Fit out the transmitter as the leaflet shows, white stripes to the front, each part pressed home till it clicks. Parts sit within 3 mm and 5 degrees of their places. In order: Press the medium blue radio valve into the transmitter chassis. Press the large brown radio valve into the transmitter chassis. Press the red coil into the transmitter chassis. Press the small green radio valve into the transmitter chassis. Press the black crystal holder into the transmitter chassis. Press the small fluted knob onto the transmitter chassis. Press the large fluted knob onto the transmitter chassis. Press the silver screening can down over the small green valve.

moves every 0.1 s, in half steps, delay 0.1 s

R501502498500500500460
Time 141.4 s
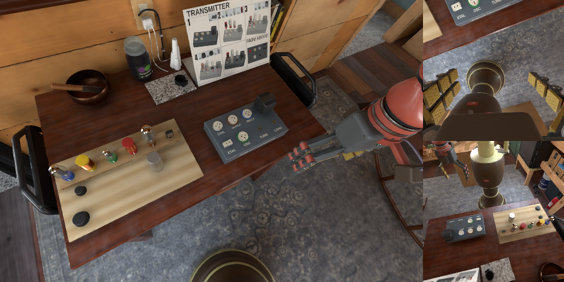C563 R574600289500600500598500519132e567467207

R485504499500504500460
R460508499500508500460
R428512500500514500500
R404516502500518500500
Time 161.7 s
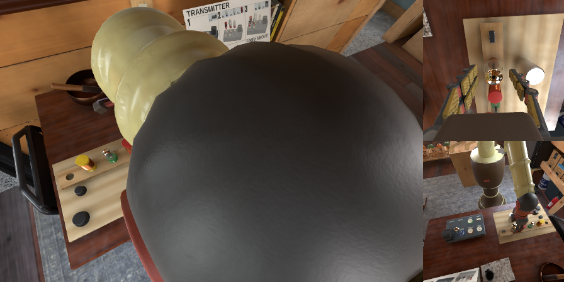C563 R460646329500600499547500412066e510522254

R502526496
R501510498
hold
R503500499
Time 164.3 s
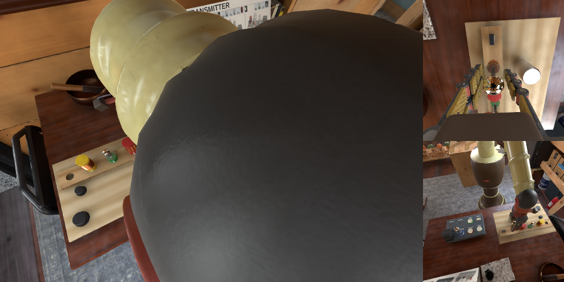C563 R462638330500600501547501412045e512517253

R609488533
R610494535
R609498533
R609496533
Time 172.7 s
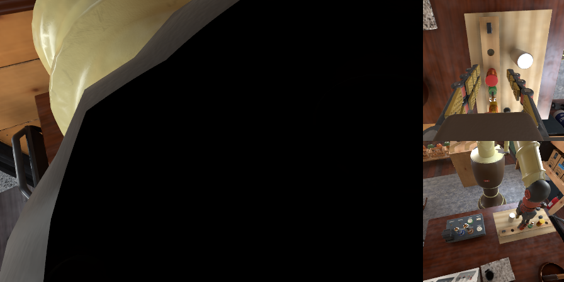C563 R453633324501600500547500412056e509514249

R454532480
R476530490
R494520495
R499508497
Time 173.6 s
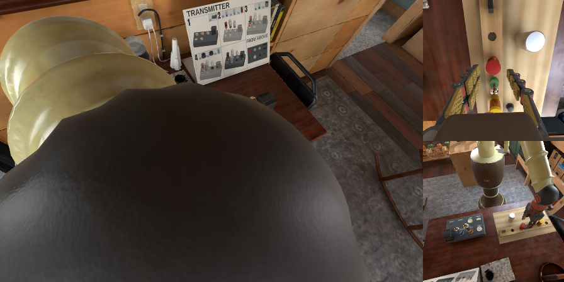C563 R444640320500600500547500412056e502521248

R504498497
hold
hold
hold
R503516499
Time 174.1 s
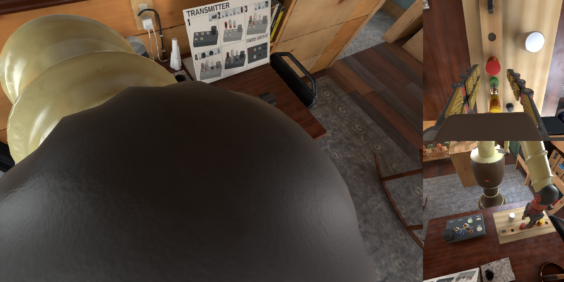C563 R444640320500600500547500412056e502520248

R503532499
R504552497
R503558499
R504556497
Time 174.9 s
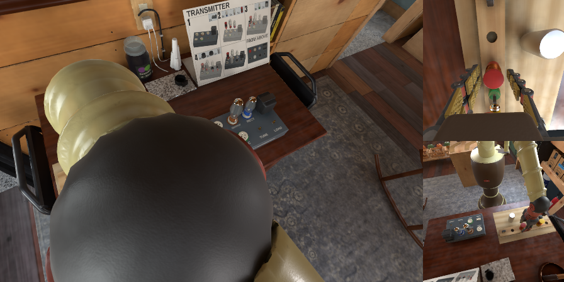C563 R444655321500600500547500412056e500530251

hold
hold
R503498499499500502460
R503500499499500502460
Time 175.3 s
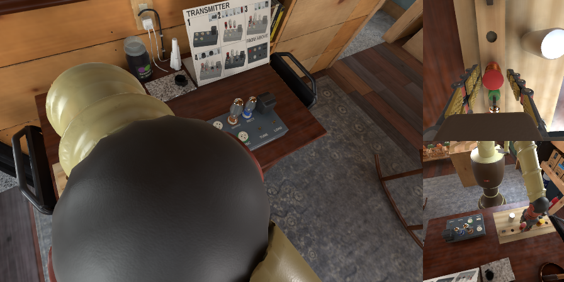C563 R444656320500600500547500412056e500530251

R503500499500500500460
hold
hold
R504498497502500501460
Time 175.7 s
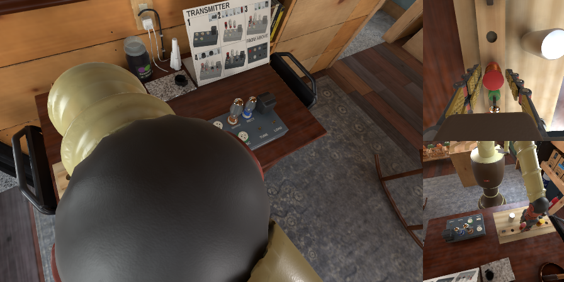C563 R444656321500600500547500412048e500531252

R503498499502500501460
R503500499500500500464
hold
hold
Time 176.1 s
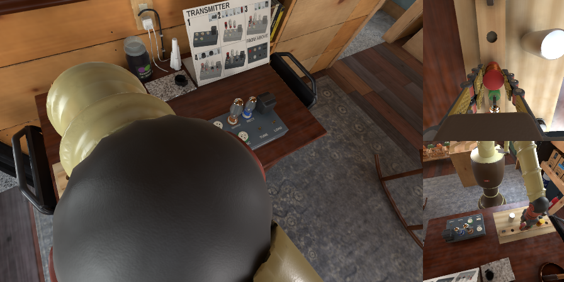C563 R444656321500600500547500412034e500530251

hold
hold
hold
hold
R502474496
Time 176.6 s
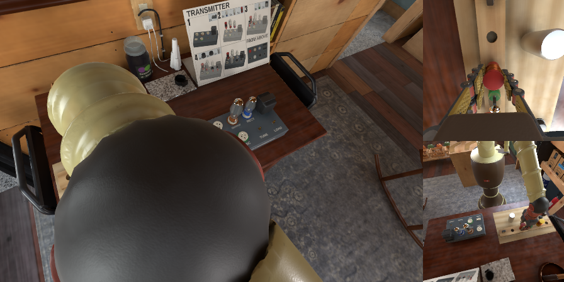C563 R444656321500600500547500412034e500530252

R502446496
R503412499
R507400499
R528398508
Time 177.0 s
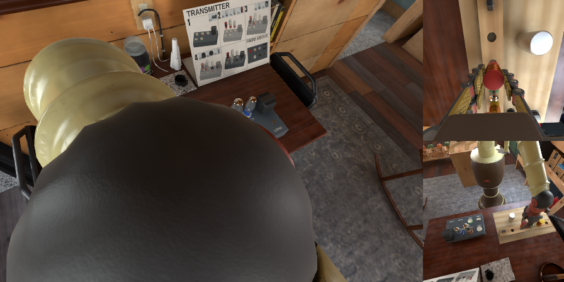C563 R444644320500600500547500412034e502524250

R553412515
R580442524
R597466531
R607492534
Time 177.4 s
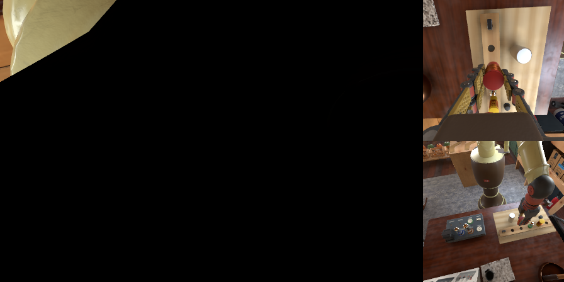C563 R456628324500600500547500412034e509512247

R608500534500500500500
R609506533
R609506533
R608508532
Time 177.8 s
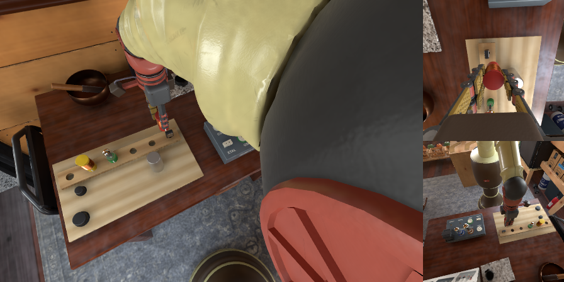C563 R477628332499600500547500412034e520508251

R607508534
R608508534
R609510533
R608514532
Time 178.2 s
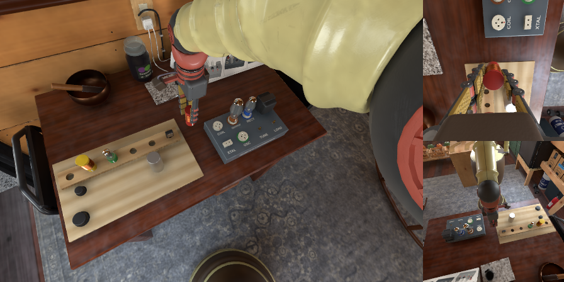C563 R499630339499600500547500412034e531507254

R603520532
R590530527
R570538521
R542540511
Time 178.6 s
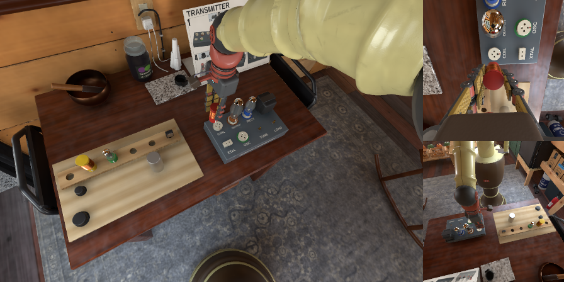C563 R518635346499600500547500412034e541510259

R520534504
R507522499
R503506499
hold
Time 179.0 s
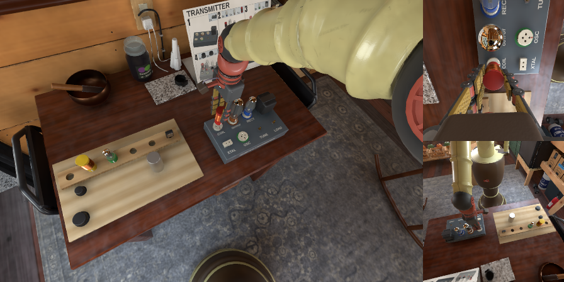C563 R522641347500600500547500412034e543513262

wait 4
R501500498
hold
hold
hold
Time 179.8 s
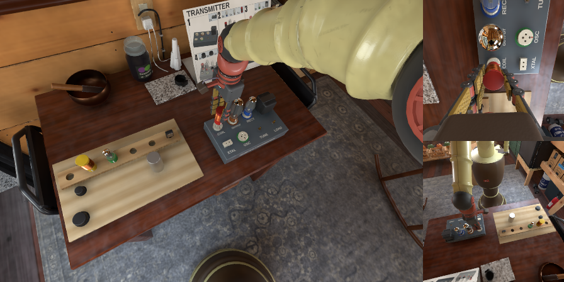C563 R522641347500600500547500412034e543513262

R502504496
R502508496
R502512496
R502512496
R502512496
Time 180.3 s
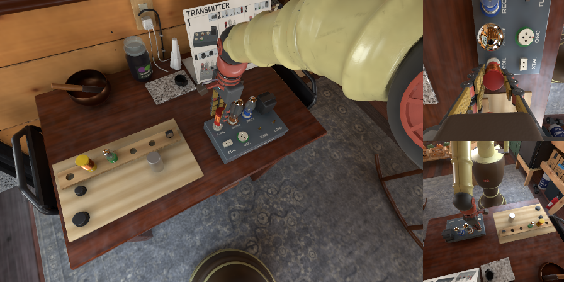C563 R522642347500600500547500412034e543514262

R502512496
R503512499
R503512499
R503512499
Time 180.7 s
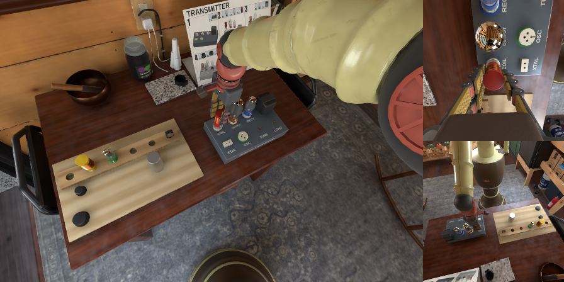C563 R522645347500600500547500412034e542515263

R501512498
R501512498
R501510498
R502512496
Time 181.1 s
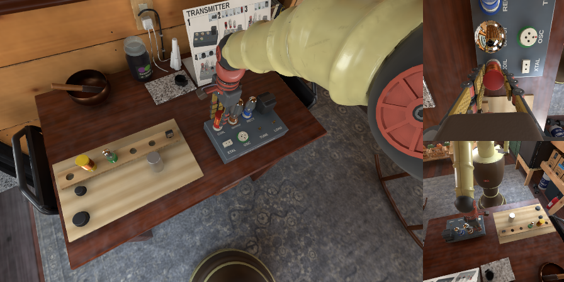C563 R522647347500600500547499412034e542517264

R502514496
R501518498
R501520498
R501502498
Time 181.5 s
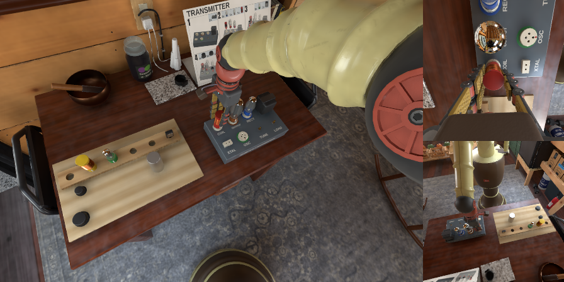C563 R522647347500600500547499412034e542518264

hold
hold
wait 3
R502500496
R502498496
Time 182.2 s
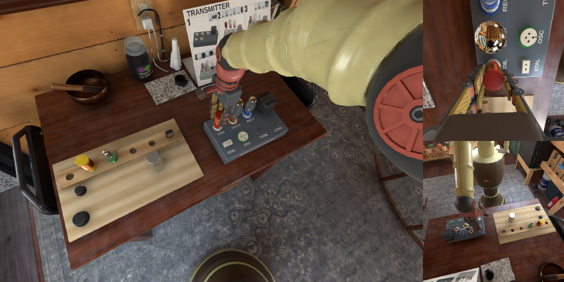C563 R522647347500600500547499412034e542517264

hold
hold
R501498498502500501518
hold
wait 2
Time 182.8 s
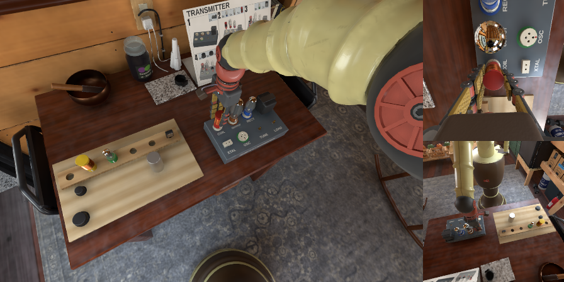C563 R522647347500600500547500412034e542517264

hold
hold
hold
hold
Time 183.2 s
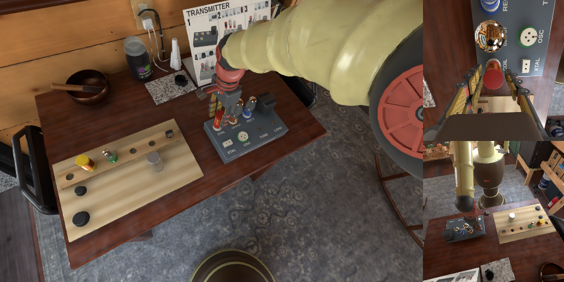C563 R522646347500600500547500412052e542516263

hold
hold
R502476496
R500448496
R491420495
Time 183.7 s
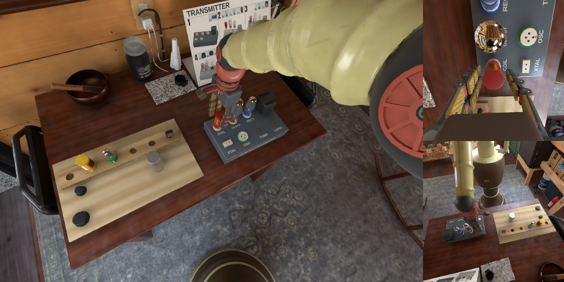C563 R522645347500600500547500412052e542516263

R479416489
R448436479
R419470469
R401500461
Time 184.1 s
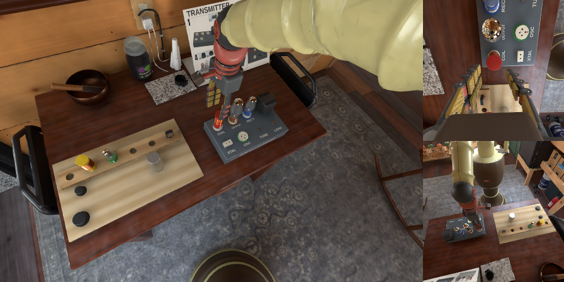C563 R517629345500600501547501412052e541507257

R398508462
R399510460
R402508459499500502500
R402508459
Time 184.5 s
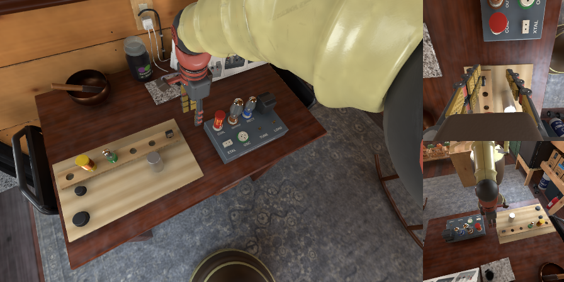C563 R496630337501600500547500412052e530507254

R401510461
R401510461
R401510461
R401508461
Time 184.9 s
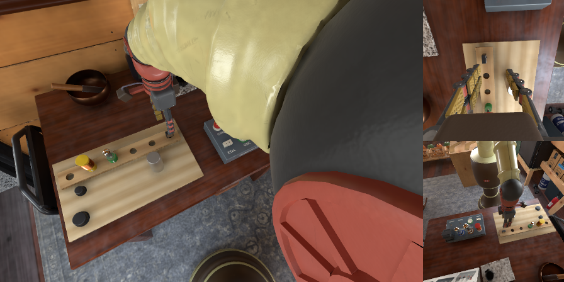C563 R475632330500600500547500412052e520509251

R401510461
R401508461
R401508461
R401510461
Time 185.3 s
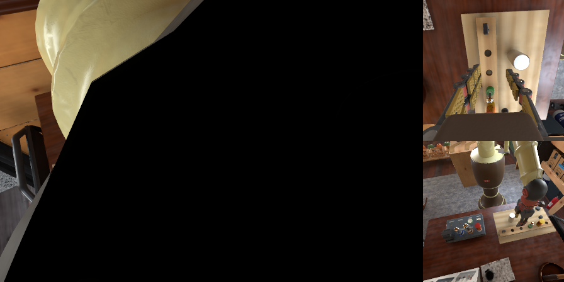C563 R454633322500600500547500412052e509513248

R404512463
R416516467
R432522471
R457528479
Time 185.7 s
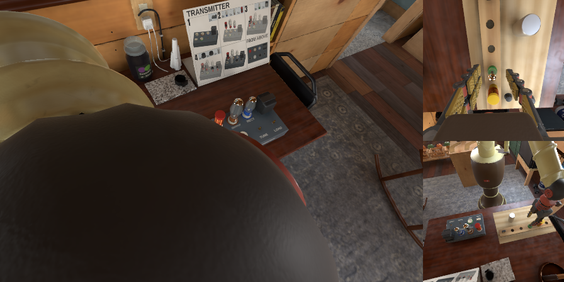C563 R437635315500600500547500412052e498520245

R478526491
R493518496
hold
hold
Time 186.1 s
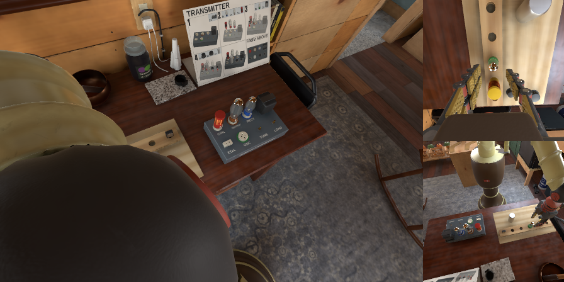C563 R428641312500600500547500412052e494525244

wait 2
R504500497
hold
R505498498
hold
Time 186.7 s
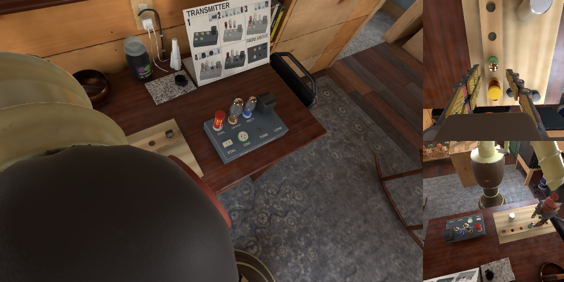C563 R428641312500600500547500412052e494525244

hold
hold
R502518496
R502536496
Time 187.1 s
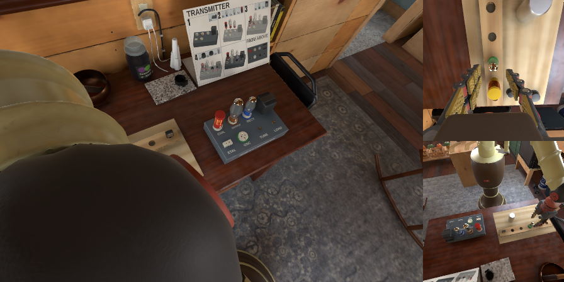C563 R428641312500600500547500412052e494525244

R504556497
R502562501
R504562497
R504550497
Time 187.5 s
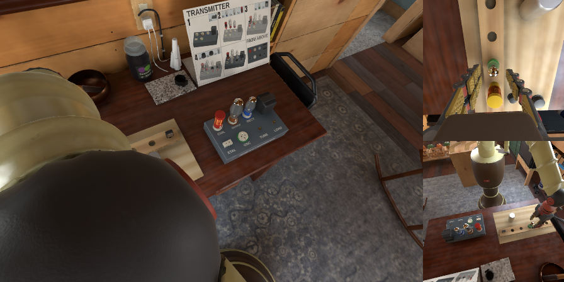C563 R428650312500600500547500412052e493531246

R501532498
R503520499
R504510497
R504504497
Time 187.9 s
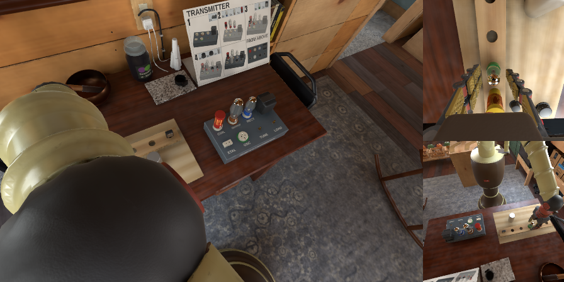C563 R428658312500600500547500412052e492535247

hold
R502500496500500500460
R501500498500500500460
R503500499500500500460
hold
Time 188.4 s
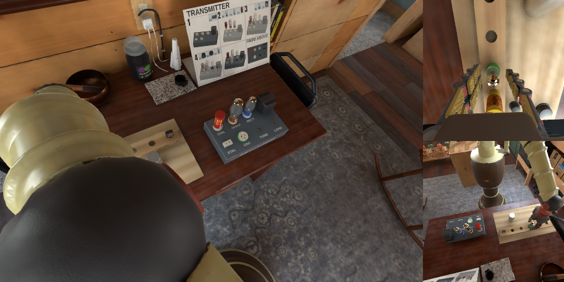C563 R428659312500600500547500412052e492536247

R504500497502500501460
R502498496502500501461
hold
R503500499
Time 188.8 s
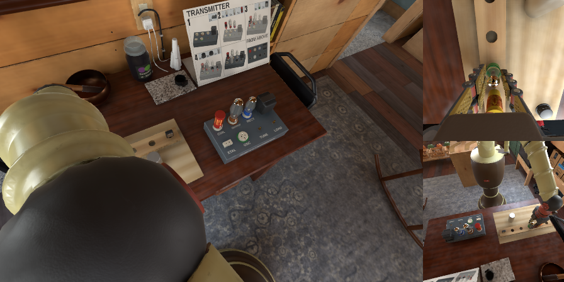C563 R428659312500600500547500412030e492535247

hold
R503500499
hold
hold
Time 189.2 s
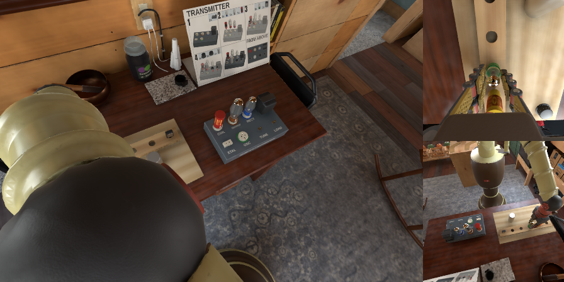C563 R428659312500600500547500412029e492535247

hold
R503474499
R504444497
R507408499500500500500
R518396500
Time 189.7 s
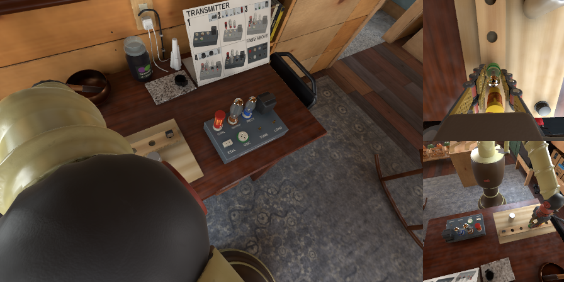C563 R428654312499600501547501412029e493532246

R545404508
R577424513
R602452517
R613470521
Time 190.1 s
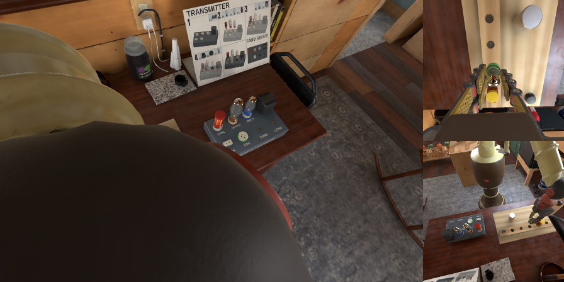C563 R436635313499600501547501412029e500517244

R618486521
R617492523
R616494520
R616496520
